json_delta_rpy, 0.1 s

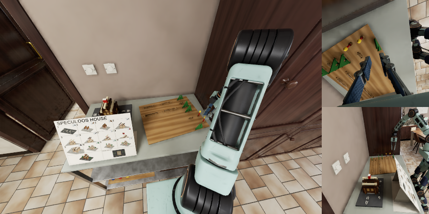R 445 -276 174, 10 17 -98, -99 10 -8, 27. Base. Camera 1 122 743, 71 -11 -70, -16 -99 0

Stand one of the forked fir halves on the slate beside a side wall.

{"arm": {"position": {"x": 1.0, "y": 1.0, "z": -13.1}, "rotation": {"roll": -0.2, "pitch": 1.2, "yaw": 3.6}}}
